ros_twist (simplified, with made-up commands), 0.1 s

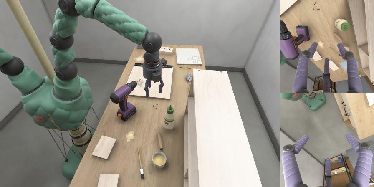R 490 70 487, 0 0 -100, 0 100 0, 102. L 92 666 288, 0 0 -100, 0 100 0, 63. Camera 666 756 812, -71 -19 -68, -20 98 -6

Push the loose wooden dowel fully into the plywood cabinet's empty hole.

right_twist: {linear: {x: 0.000, y: 0.000, z: 0.000}, angular: {x: 0.00, y: 0.00, z: 0.00}}
right_gripper: {position: 0.102}
left_twist: {linear: {x: 0.024, y: 0.012, z: -0.039}, angular: {x: 0.00, y: 0.00, z: 0.35}}
left_gripper: {position: 0.063}
